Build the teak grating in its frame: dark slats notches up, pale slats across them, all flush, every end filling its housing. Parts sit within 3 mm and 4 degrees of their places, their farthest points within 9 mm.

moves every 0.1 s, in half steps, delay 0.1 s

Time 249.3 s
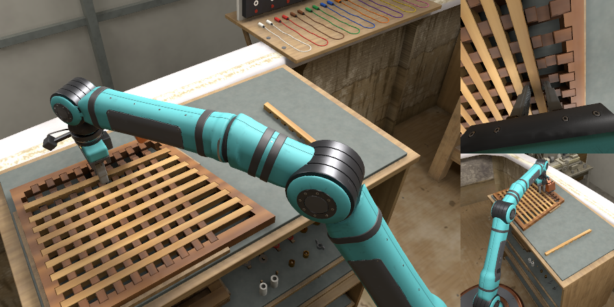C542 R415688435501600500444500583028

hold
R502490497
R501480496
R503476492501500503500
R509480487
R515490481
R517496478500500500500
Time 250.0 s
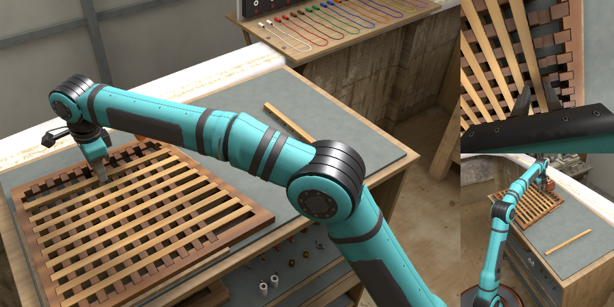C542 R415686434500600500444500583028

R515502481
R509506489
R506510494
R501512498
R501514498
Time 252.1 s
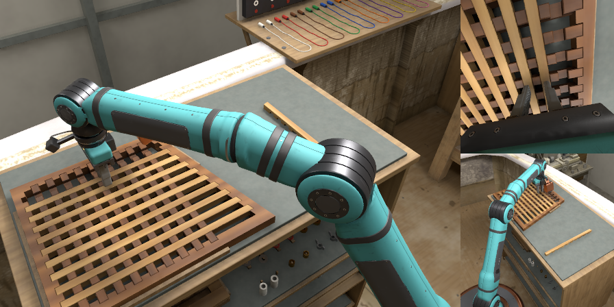C542 R419686431500600500442500582028

R622478541500460500500
R629488543500458500500
R631494544500456500500
R631496544501456501500
R630496546501456502500
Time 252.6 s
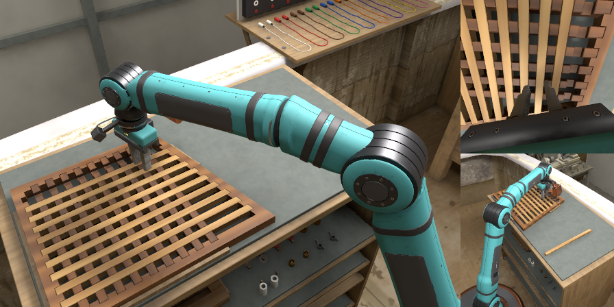C542 R444682440500600500421500562028

R632496545502456499500
R631496546502456499500
R631498546502456499500
R632496544500456500500
R630496546500456500500
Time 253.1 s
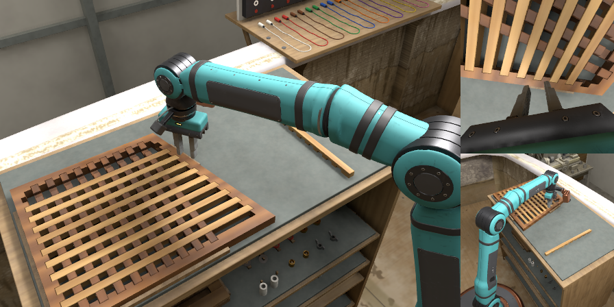C542 R471682450500600500406500533028

R631496545502456499500
R632498545502456500500
R631498545502456498500
R631498545500456498500
R630496545500456500500
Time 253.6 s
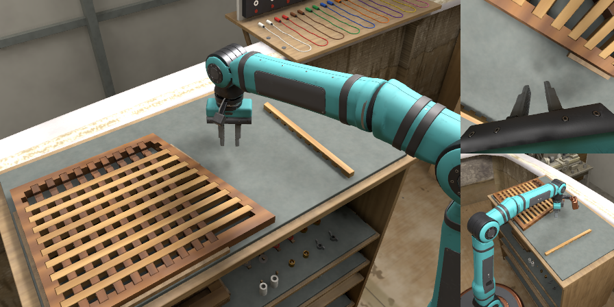C542 R499682460499600500400499500028

R631496544500456500500
R631496545502456500500
R630500546502456498500
R629502545502456499500
R621508541501458498500
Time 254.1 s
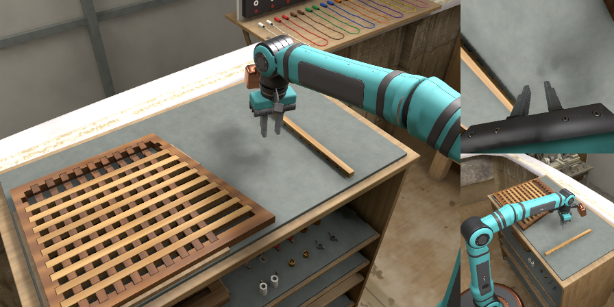C542 R526682470499600500405499468028

R610512537500462500500
R584518528500472500500
R555520520501482498500
R527514510
R511508502501496498500
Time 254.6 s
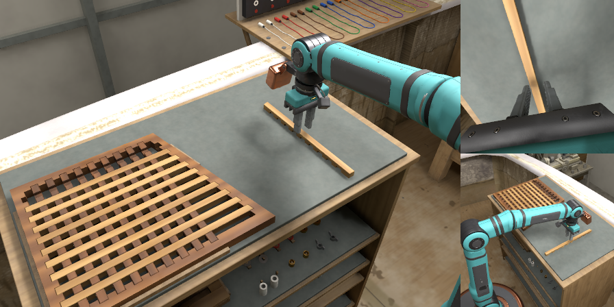C542 R547685478499600500416499445028

hold
hold
hold
R501508498
R501518498
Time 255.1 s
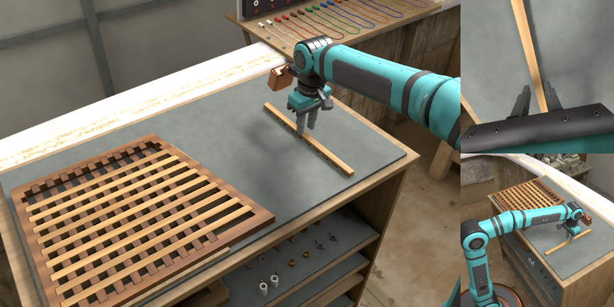C542 R548687478500600500417500444028

R501526498
R501524498
R501516498
hold
hold
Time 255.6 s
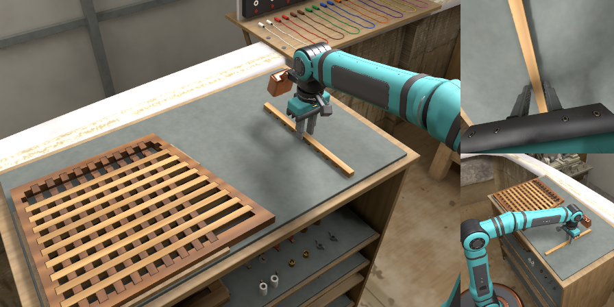C542 R548692478500600500417500444028

hold
R501498498500500500472
hold
hold
hold
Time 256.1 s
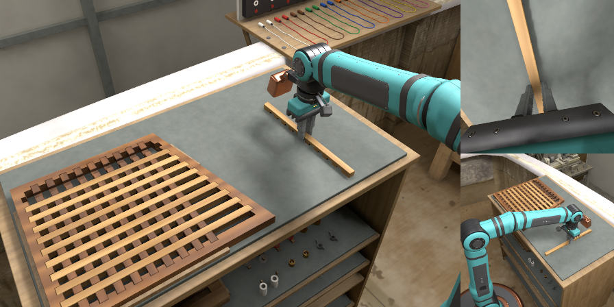C542 R548692478500600500417500444017

R501496498
R501482498
R498464496500502500500
R478442493500508500500
R452428485500516500500
R422432477500524500500
R398446470500532500500
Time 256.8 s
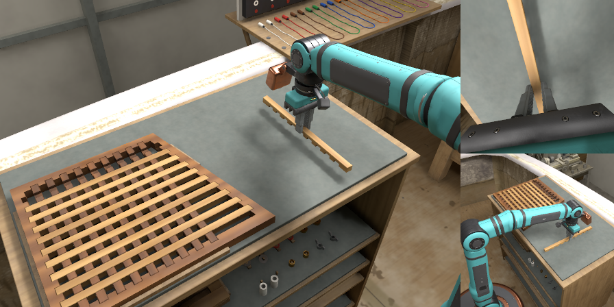C542 R545684477500600500415500448017

R381466467499538502500
R375480464499540502500
R372490464501542503500
R371496462500542500500
R371496463499542502500
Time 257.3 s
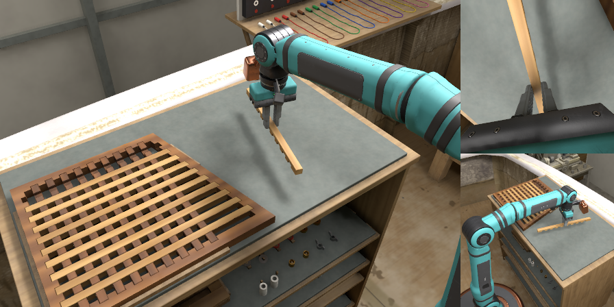C542 R521677471500600500404500472017

R371498463500542502500
R372498464500542502500
R373498464500542500500
R373496464500542500500
R373498464500540502500
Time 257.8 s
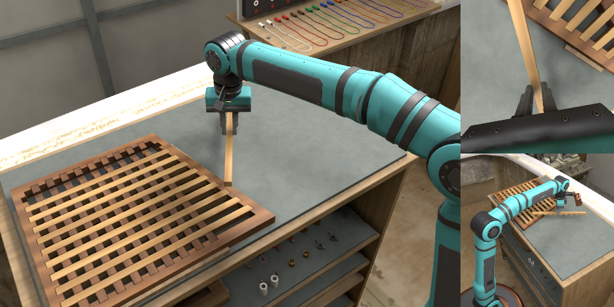C542 R493677463500600500400500504017

R374496464500540502500
R373496464500542502500
R373496465498542500500
R373498464498542501500
R373498465499542503500
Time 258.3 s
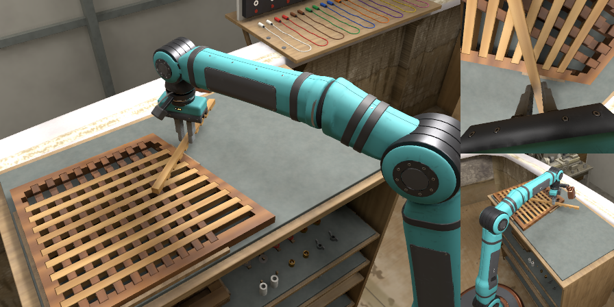C542 R465677456500600500406500534017

R373498464499542503500
R374496464499540503500
R374498464498540501500
R373498463498540501500
R372502465498542501500
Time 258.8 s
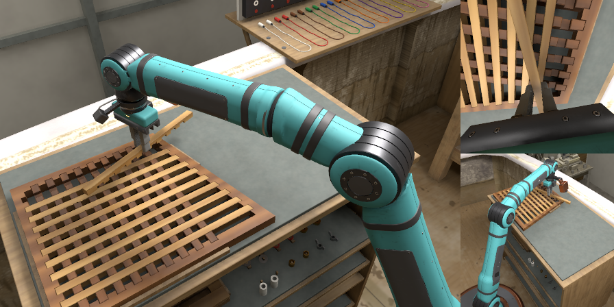C542 R437677449500600500421500561017

R378506466498540501500
R387514469500536503500
R415522475500528503500
R445526482499518502500
R474524491499510502500
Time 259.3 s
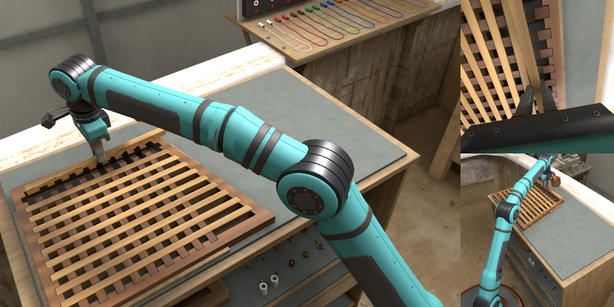C542 R412679442499600500441500581017

R492520497
hold
hold
hold
hold
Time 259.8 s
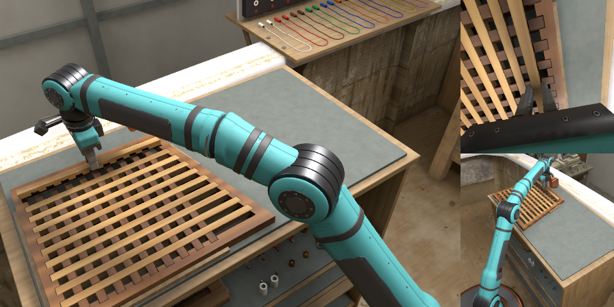C542 R408684441499600499445500583017

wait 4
R504500498
R504504498500498500500
R504506498
R503506499
R504504501
R506500502
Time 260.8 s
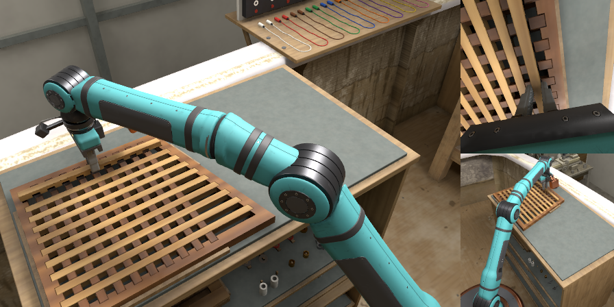C542 R409685441499600499444500583017

R506500502501500498500
R504502501502500497500
R503506499
R501510498
R501512498
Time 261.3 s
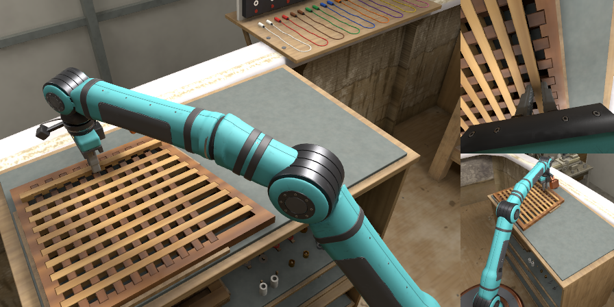C542 R409687441500600500444500583017

R501514498
R501514498
R501512498
R502510497
hold
R501506498
R501502498
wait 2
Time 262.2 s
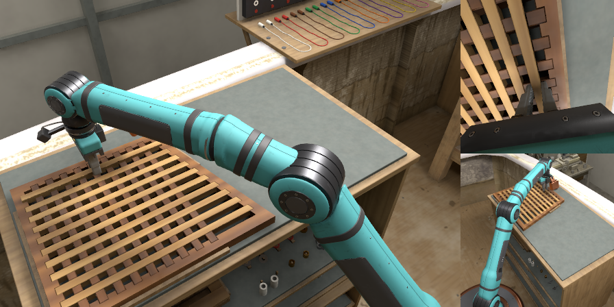C542 R409688442500600500444500583017

hold
R503496499
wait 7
R503496499500500500511
hold
hold
hold
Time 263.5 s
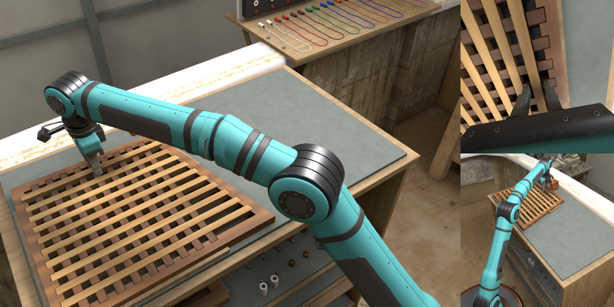C542 R409688442500600500444500583028

R502494497
R502484497
R503476495
R507476490
R511484483
R515492478
R515498478
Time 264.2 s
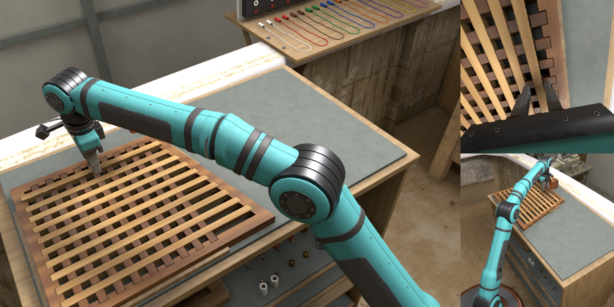C542 R409685440500600500444500583028

R511504483
R507510490
R505512496
R503514499
R503514499
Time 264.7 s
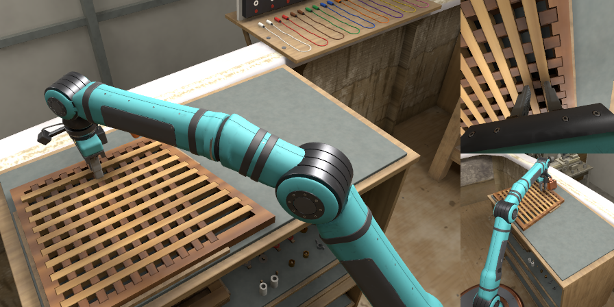C542 R411687438500600500444500583028

R503518499500502500500
R503516499
R503518499
R501518498500500500500
R501516498
R500506500
